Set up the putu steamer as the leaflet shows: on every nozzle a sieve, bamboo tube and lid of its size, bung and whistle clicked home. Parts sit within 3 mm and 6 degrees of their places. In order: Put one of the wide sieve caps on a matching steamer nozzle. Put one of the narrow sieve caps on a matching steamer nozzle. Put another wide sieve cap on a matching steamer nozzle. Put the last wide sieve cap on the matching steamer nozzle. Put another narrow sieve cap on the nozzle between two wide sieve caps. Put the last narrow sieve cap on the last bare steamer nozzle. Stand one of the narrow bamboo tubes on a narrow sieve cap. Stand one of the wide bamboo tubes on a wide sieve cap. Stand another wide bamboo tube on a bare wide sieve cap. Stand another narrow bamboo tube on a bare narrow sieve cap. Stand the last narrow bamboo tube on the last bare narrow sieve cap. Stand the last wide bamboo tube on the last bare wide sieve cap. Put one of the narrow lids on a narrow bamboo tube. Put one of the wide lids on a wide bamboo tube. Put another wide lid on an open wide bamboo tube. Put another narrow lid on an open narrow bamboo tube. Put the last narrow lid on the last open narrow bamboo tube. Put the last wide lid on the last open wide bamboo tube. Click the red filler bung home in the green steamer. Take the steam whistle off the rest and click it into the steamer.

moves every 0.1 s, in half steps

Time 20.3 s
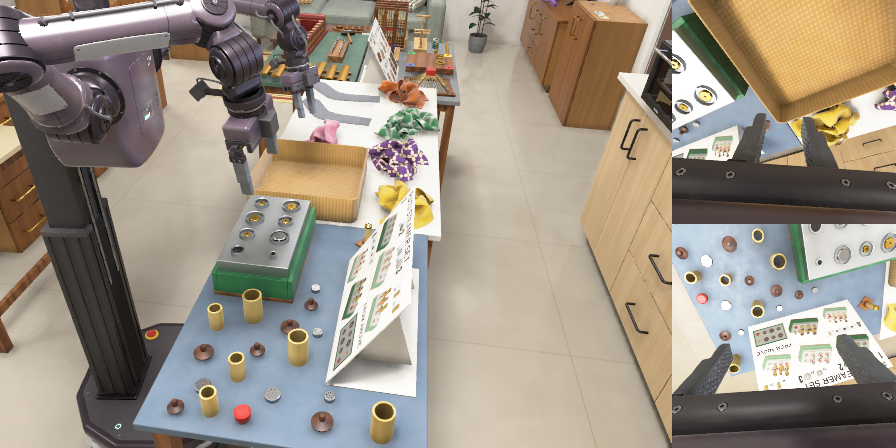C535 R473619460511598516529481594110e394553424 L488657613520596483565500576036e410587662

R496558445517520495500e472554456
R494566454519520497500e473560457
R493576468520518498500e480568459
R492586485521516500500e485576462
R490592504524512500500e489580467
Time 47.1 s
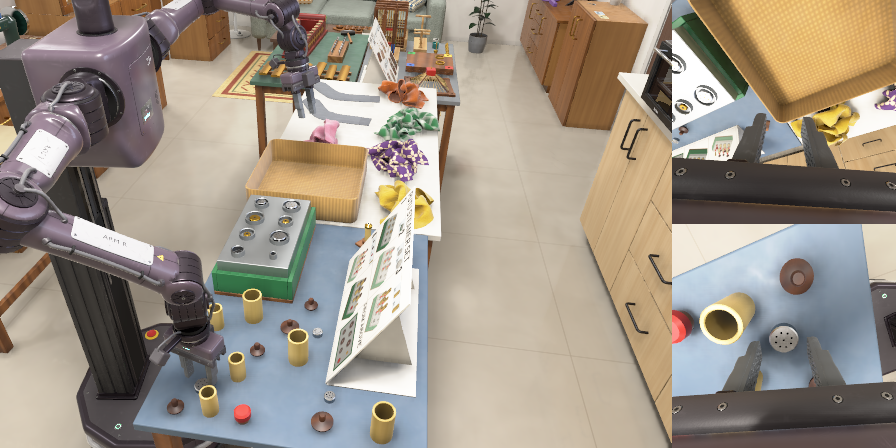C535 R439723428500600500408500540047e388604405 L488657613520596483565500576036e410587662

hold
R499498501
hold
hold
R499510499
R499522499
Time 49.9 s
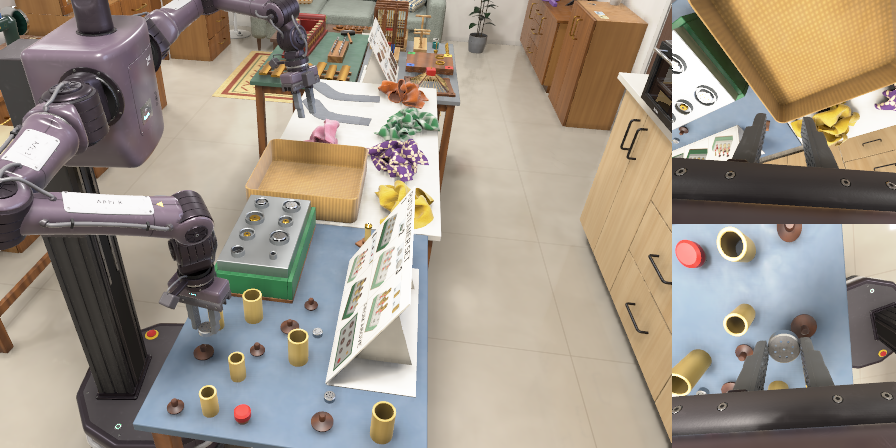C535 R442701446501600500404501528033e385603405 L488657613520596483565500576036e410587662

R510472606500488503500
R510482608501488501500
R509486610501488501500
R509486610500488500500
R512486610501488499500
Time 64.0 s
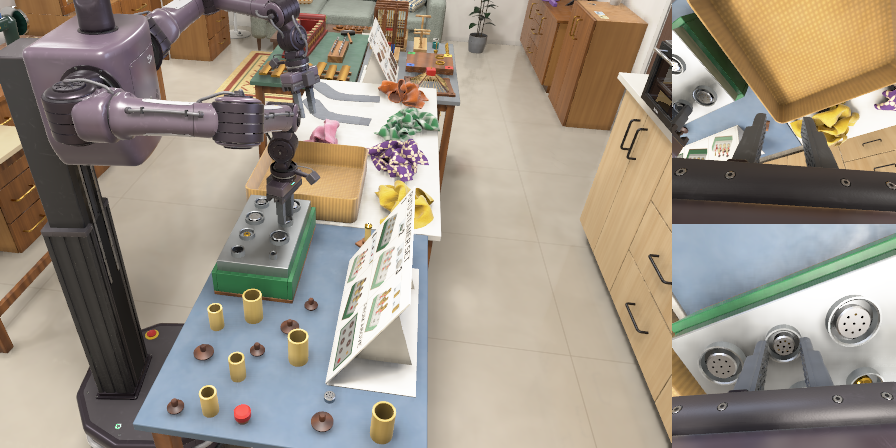C535 R475701543500600500460500408033e460601478 L488657614520596483565500576036e410586662

R504466478500492500504
R512464447500482500500
R518472418500472500500
R522484401500468500500
R523494397500466500500e480474429
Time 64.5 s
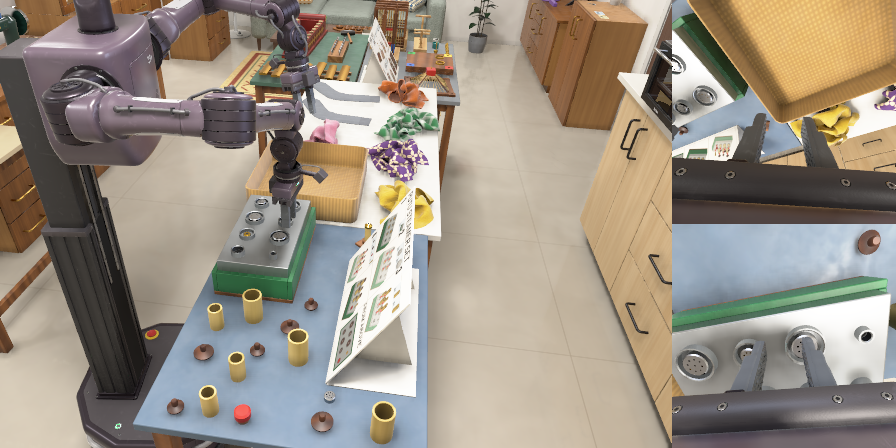C535 R480694527500600500479500402037e457594463 L488657614520596483565500576036e410586662

R523500399500466500500
R523500399500466500500
R523502397500466500500
R523502397500466500500
R523502397500468500500
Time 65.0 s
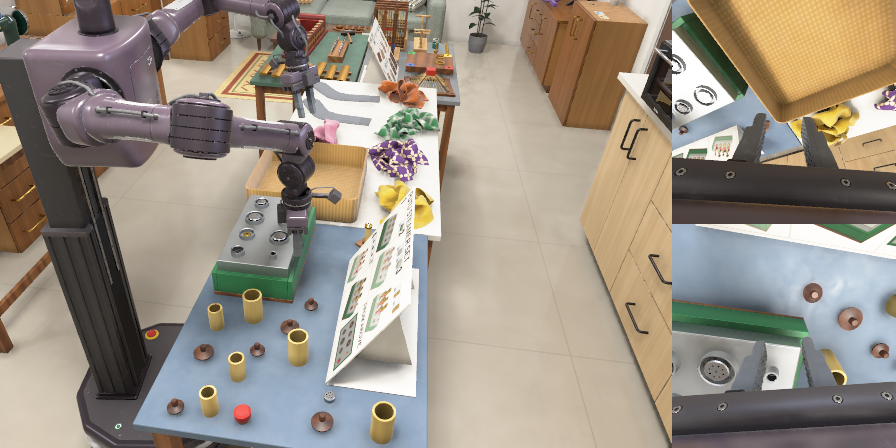C535 R487695499500600500512500401037e450590445 L488657614520596483565500576036e410587662

R525502398500468500500e472488456
R523504397500466500500e473498460
R525502398499466499500e473510460
R523504397500466500500e473522460
R523502397500466500500e475520466
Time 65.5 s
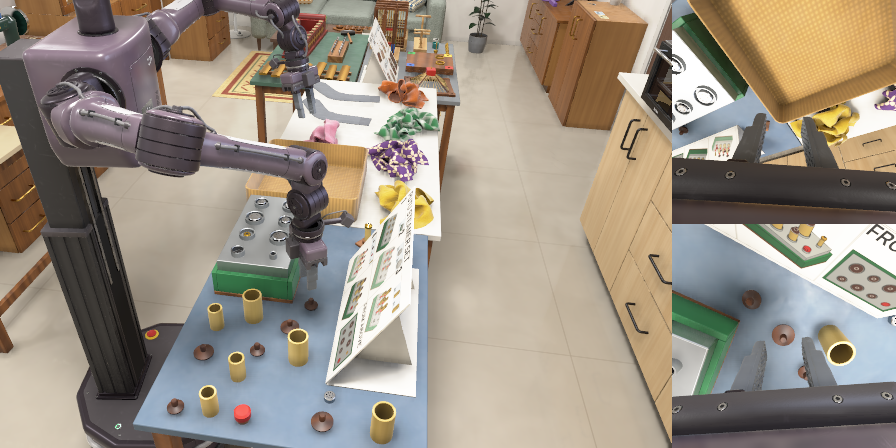C535 R494696471500600500542500409037e441590432 L488657614520596483565500576036e410587662

R523504397499466499500e479520473
R525504398499466499500e483516481
R523506399500466500500e488518487
R525508401500466500500e498520494 Le506492498
R524522404499466499500e506526500
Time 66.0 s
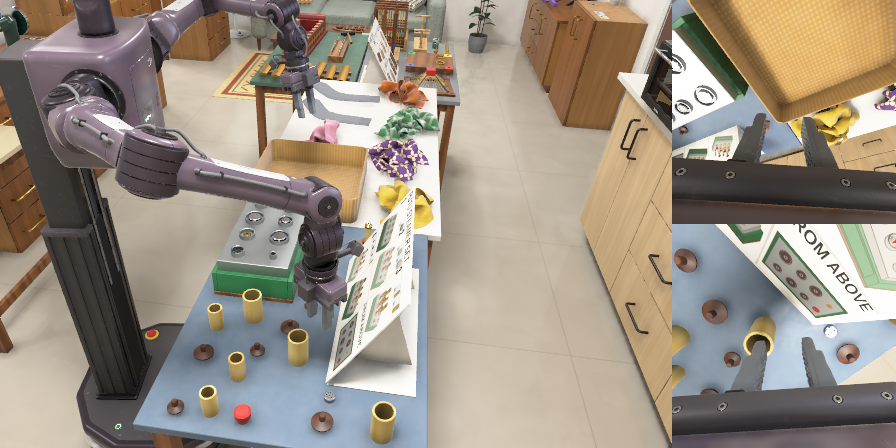C535 R501698442500600500569500427037e436595426 L488657613520596483565500576036e409587662

R521538412499466499500e515530511
R516558424500468500500e525540523
R515570441500468500500e528554531
R508574461499470499500e528556531
R503572479499474499500
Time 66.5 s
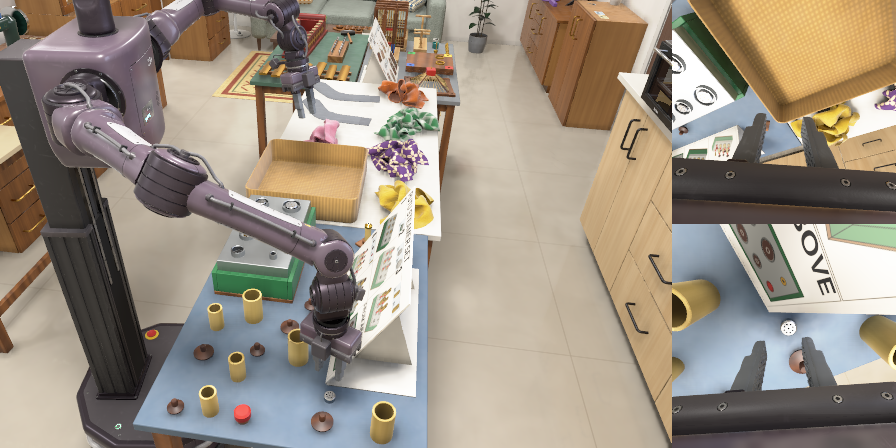C535 R506714424499600500587501451037e441607431 L488657613520596483565500576036e409587662

R501556492499482499500
R499538499499490499500
R497516500
R496502501500498500500
hold
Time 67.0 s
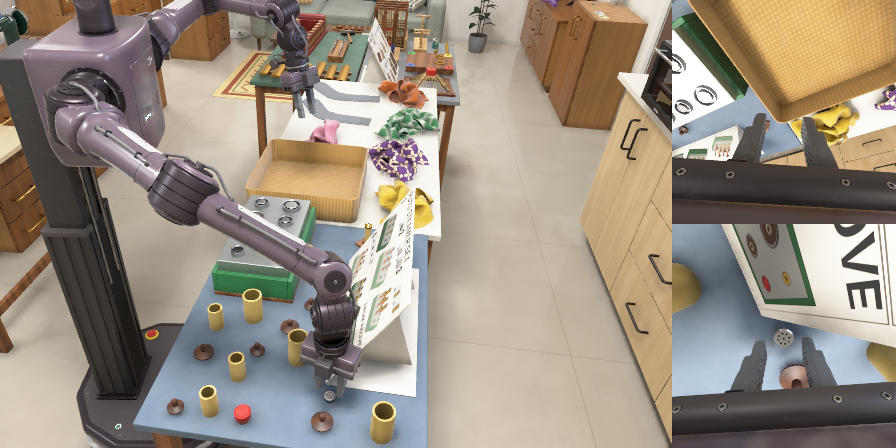C535 R506723422500600500592500460037e443613435 L488657613520596483565500576036e409587662

R497498500
hold
R497500503
R497510503
R499520501
R499522501
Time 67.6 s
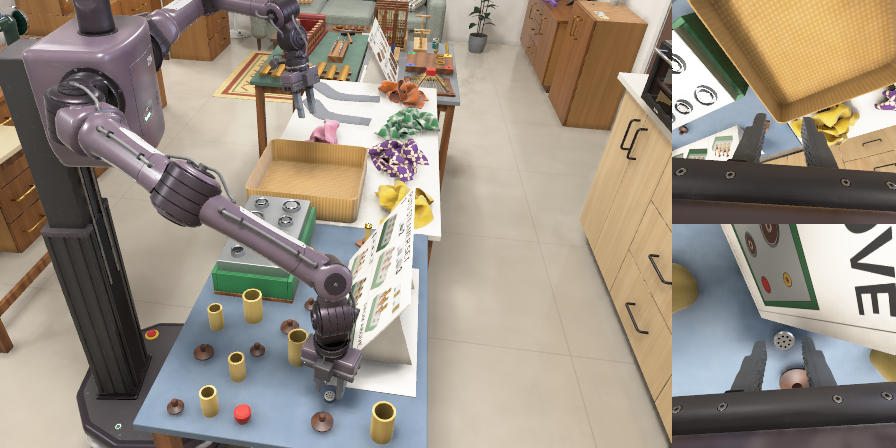C535 R506726422499600500592501460037e444615436 L488657613520596483565500576036e409587662

R499516501
R497510500
R497504500
hold
hold
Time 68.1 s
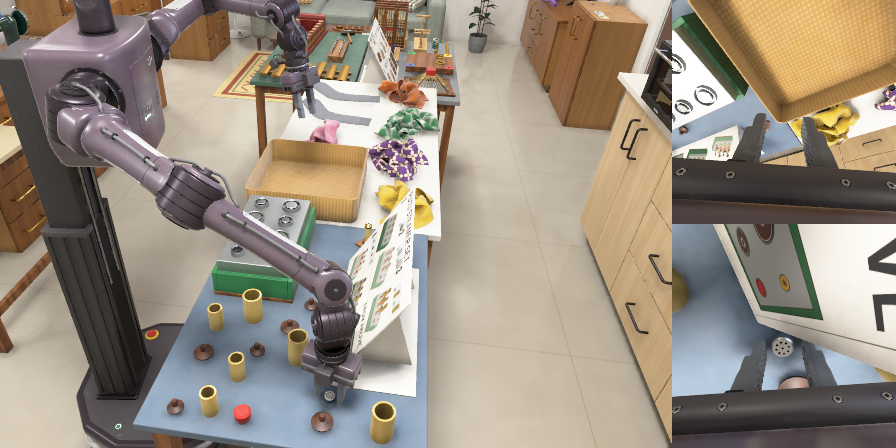C535 R507729422499600500592501460037e445617438 L488657613520596483565500576036e409587662

R496498501499500499484
hold
R497498500
hold
R496496501
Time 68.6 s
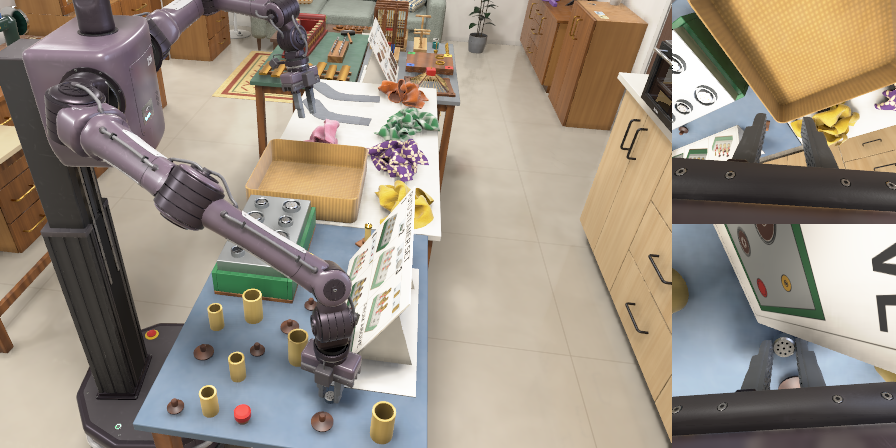C535 R507729422500600500592500460023e444617438 L488657613520596483565500576036e409587662

R497476503500504500500
R496452504501512499500
R491424511501522499500
R483408523500530500500
R475408541501534501500
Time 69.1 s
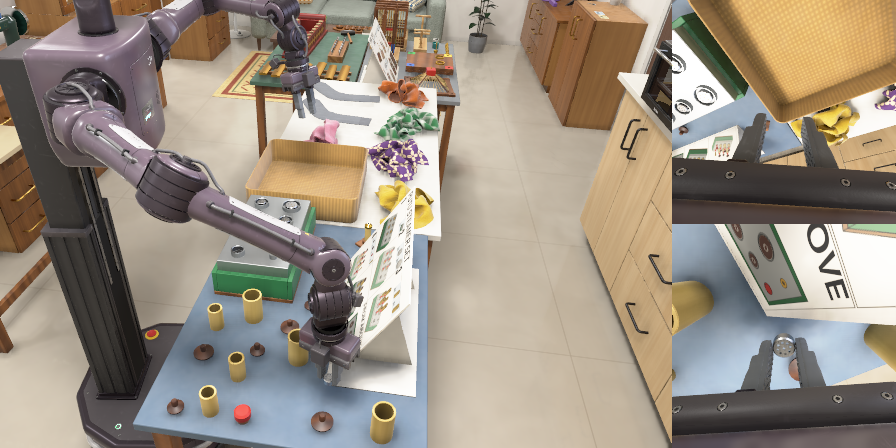C535 R505714425501600500585499447023e439606429 L488657613520596483565500576036e409587662

R467422559501534501500
R459442574500536503500
R454458584499536501500
R450474592500536500500
R449484596501536501500
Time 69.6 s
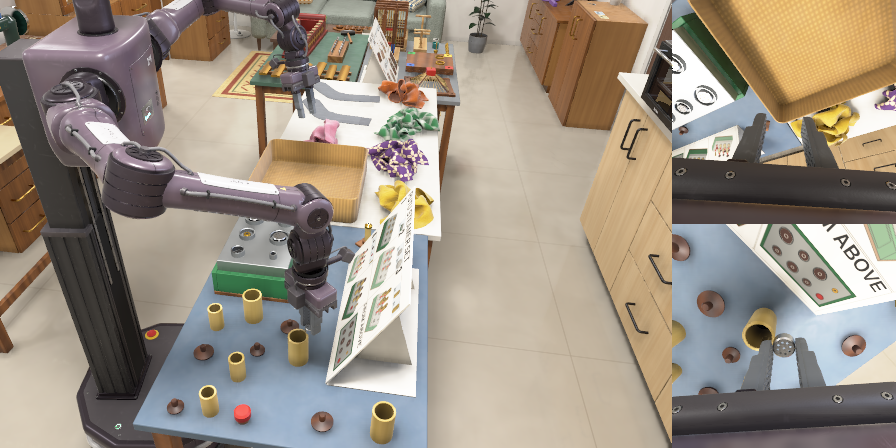C535 R494700446501600499562499421023e430600421 L488657613520596483565500576036e410587662

R446490596501536501500
R447492594500536500500
R447494594500538500500
R449494596501538501500e526500520
R449492596501536501500
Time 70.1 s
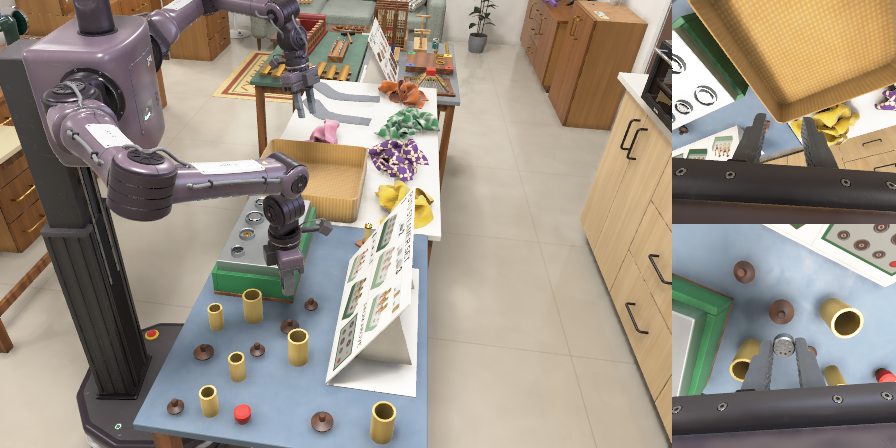C535 R480698472500600500531500405023e433602423 L488657613520596483565500576036e410587662

R447490594501536501500
R446492596500536500500e539500538 Le506496498
R449492596500536500500e548486548
R449492596501538501500e550478560 Le506498498
R447492594500538500500e550486565
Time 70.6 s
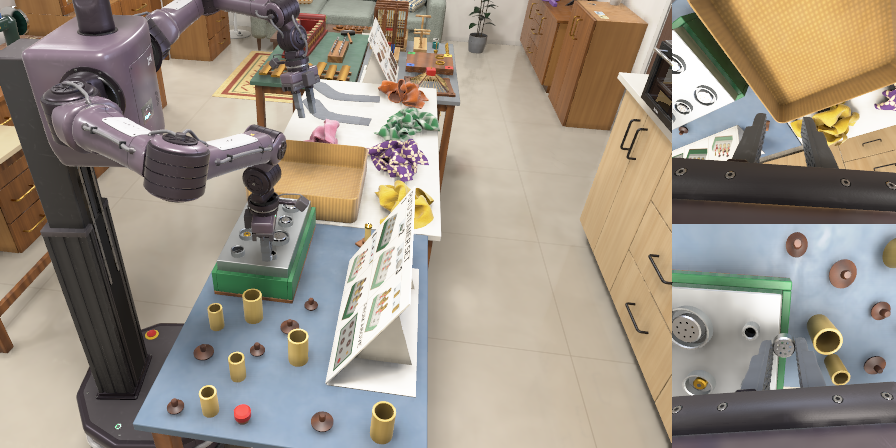C535 R467695499500600500497500400023e444600434 L488657613520596483565500576036e410587662

R446492593500538500500e549484577
R448494592501536501500e545490578
R454496584501532501500e538496576
R460498573501530499500e531490577
R470502553501522499500e520494559
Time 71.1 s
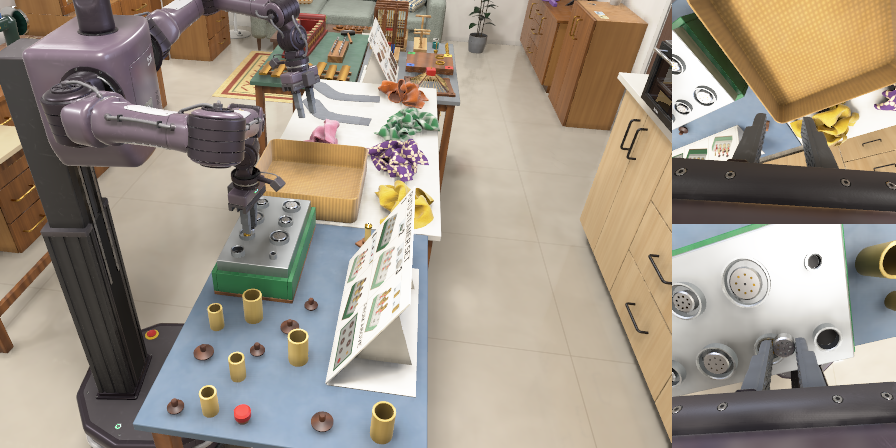C535 R454694523500600500466500406023e455596456 L488657614520596483565500576036e410587662

R478506533500512500500
R489504515501506501500
hold
L497498497
hold
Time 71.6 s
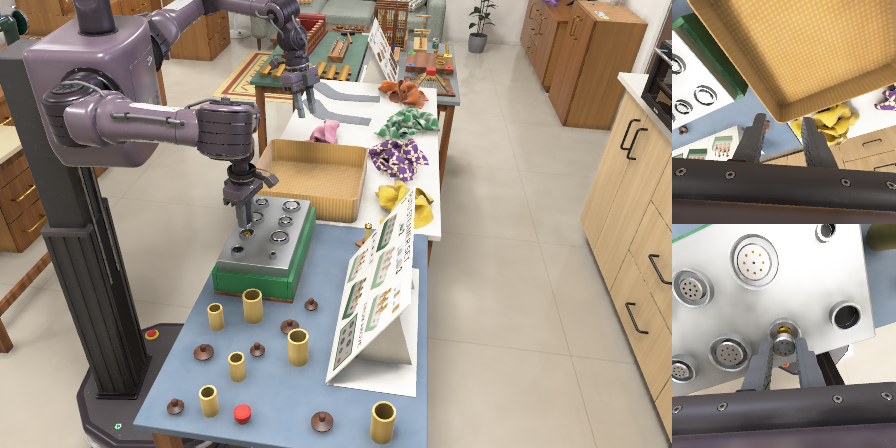C535 R451695528500600500460500408023e457597460 L488657613520596483565500576036e410587662

R496502498
R496512498
R497522497
R497522497
R499518499
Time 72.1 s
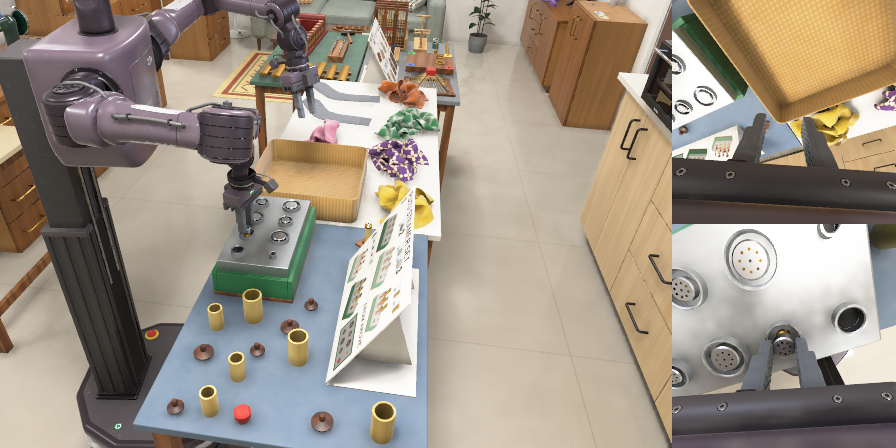C535 R451699528500600500460500408023e457600461 L488657614520596483565500576036e410587662

R499512499
R497508497
R497504497
R499502499
hold
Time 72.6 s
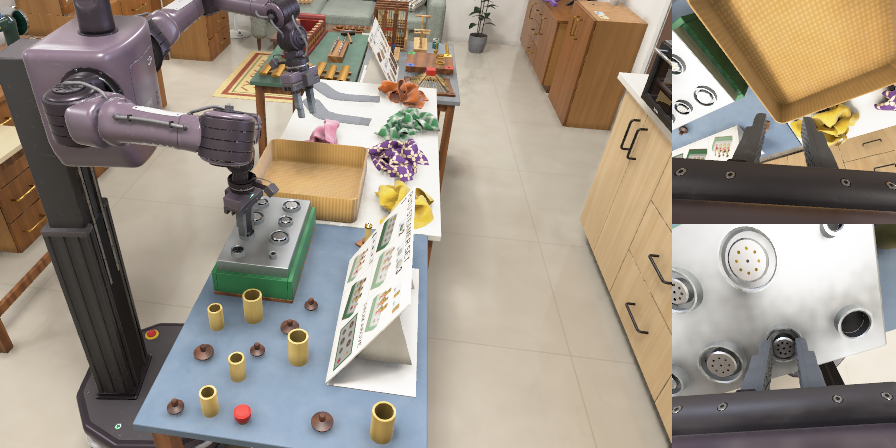C535 R451702528500600500460500408023e457601461 L488657614520596483565500576036e410587662

hold
hold
R499500499500500500509
hold
hold
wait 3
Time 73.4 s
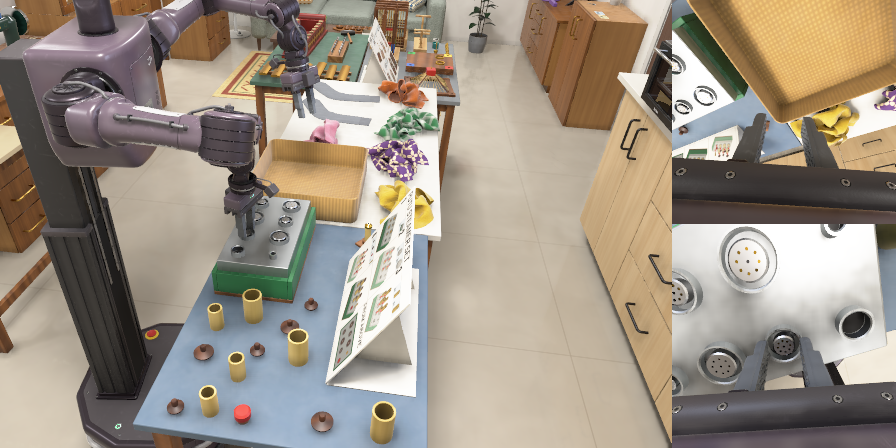C535 R451702528500600500460500408032e457601461 L488657614520596483565500576036e410587662

R498490494
R495472486500502500500
R495466461501506501516
R494474430501510504500
R495486406502512506500e458482404
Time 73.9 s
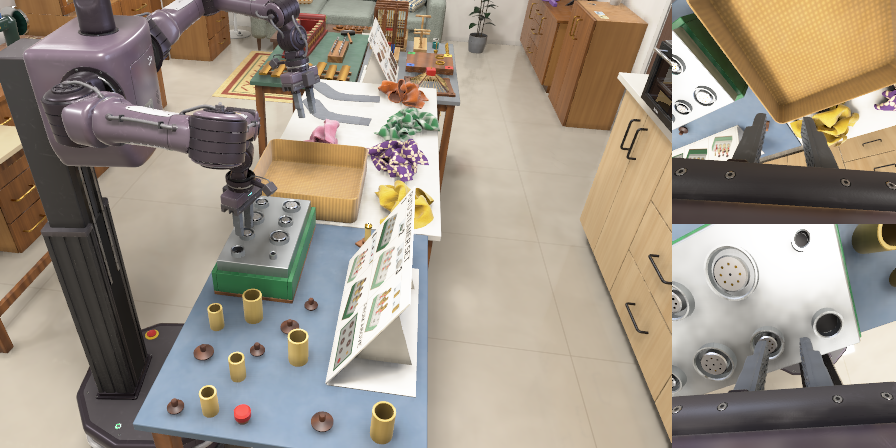C535 R451696520498600501456500410037e454598451 L488657614520596483565500576036e410587662

R494498396502512506500
R492504395504512504500
R491508396505514506500
R492510397502514506500
R494510396502512506500
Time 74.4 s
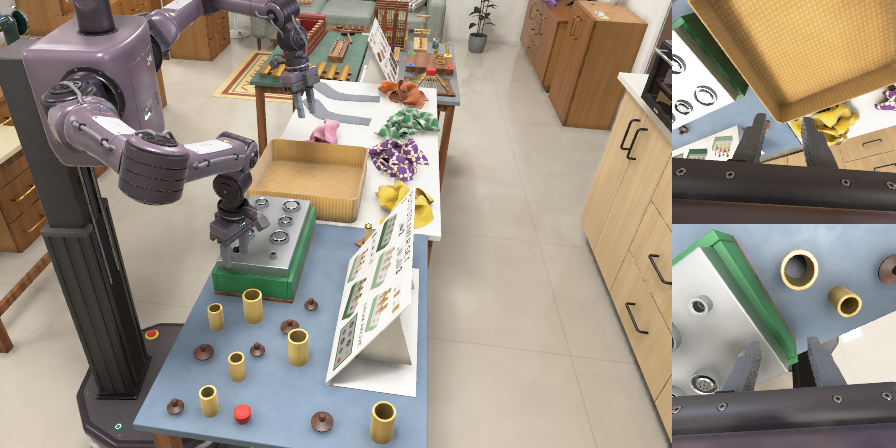C535 R449697491493600505445500416048e434597424 L488657613520596483565500576036e410587662

R494510396502512506500
R494512396502514506500e413504446
R494512396504514504500e413502456
R494510396504514504500
R494510396502514506500
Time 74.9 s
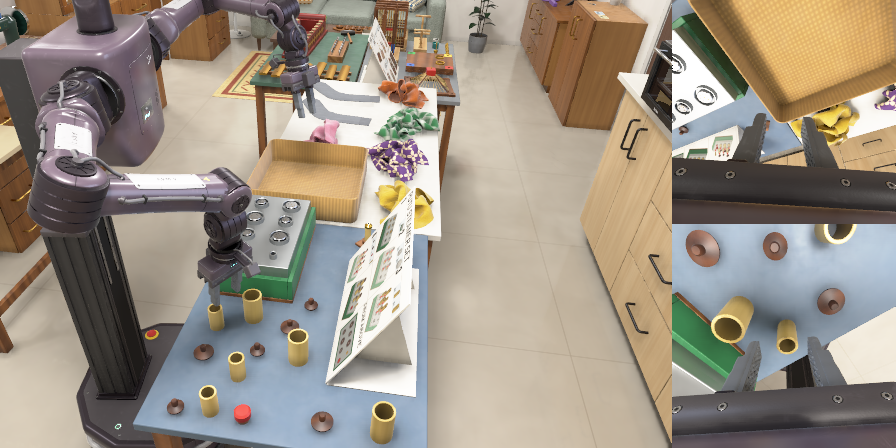C535 R448700463489599510435501424048e408599409 L488657613520596483565500576036e410586662

R495512398502512506500
R496512399504512504500
R494510399504514504500
R494512399504514504500
R494516399504514504500
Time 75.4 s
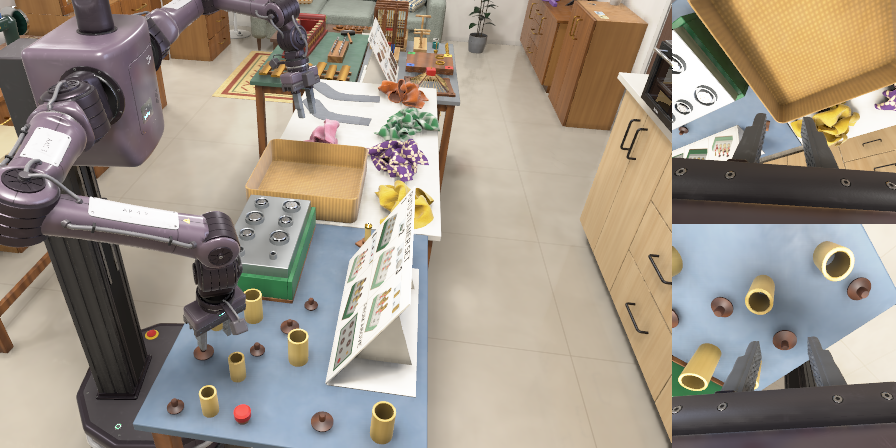C535 R447704434486598516426500433048e393602406 L488657613520596483565500576036e410586662

R495520406503512503500
R495526419503510503500
R497528442503508503500
R498528467501506501500
R498520486500504500500
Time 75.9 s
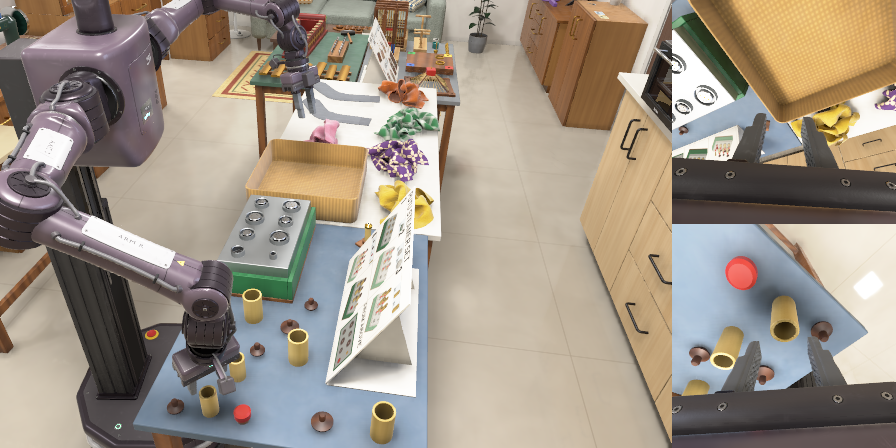C535 R446711415484597521420500440048e395603406 L488657613520597483565500576036e410586662

hold
hold
hold
hold
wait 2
R500498503
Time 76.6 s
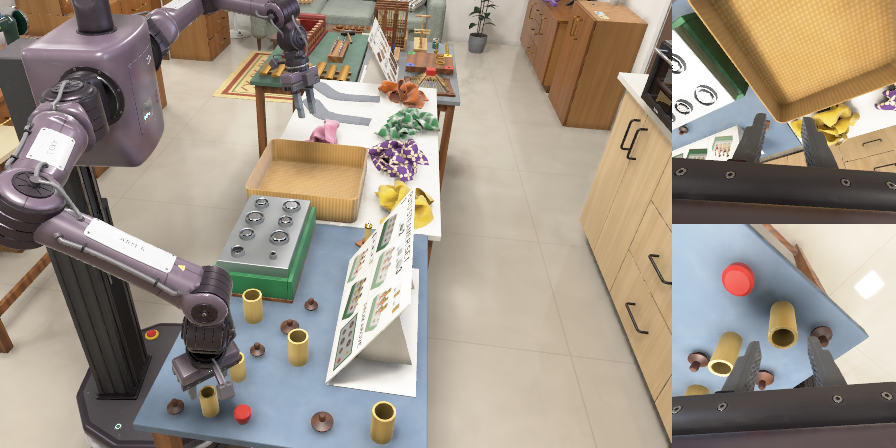C535 R446712414485597521419500441048e395603406 L488657613520596483565500576036e410586662

R498498504
hold
hold
hold
R499516501
R499534499
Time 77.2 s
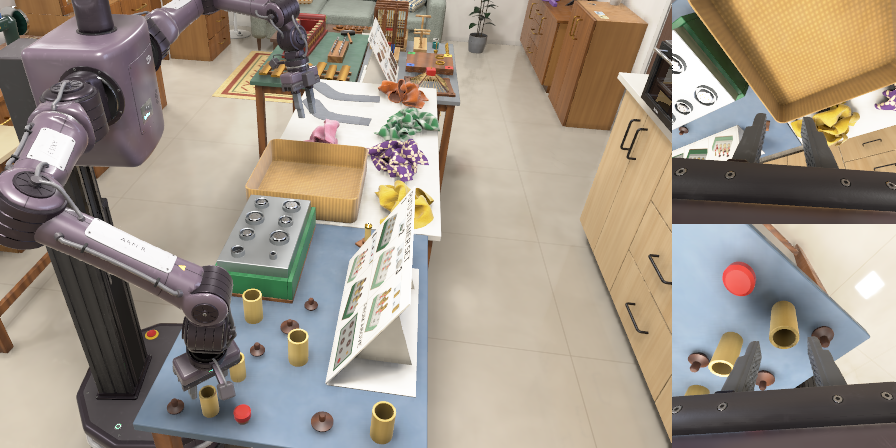C535 R446714415485597521419500441048e396603406 L488657613520596483565500576036e410586662

R499534499
R499526501e517514504
R499516501
R496508501
R499502501
